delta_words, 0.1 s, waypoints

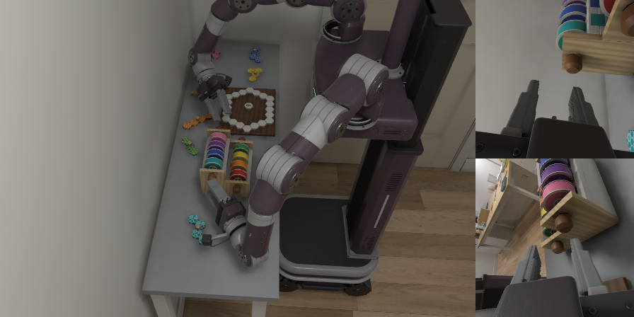R -56 985 1065, 35 42 -84, -71 70 5, 40. L -77 987 758, -52 -10 85, -17 99 1, 40. Base. Camera 1106, 0 75 66, 100 0 0

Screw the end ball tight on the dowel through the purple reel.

R right 11 up 38 away 23 tipaway 0 open 20 L right 9 up 39 near 25 tipright 1 open 20 B500501500
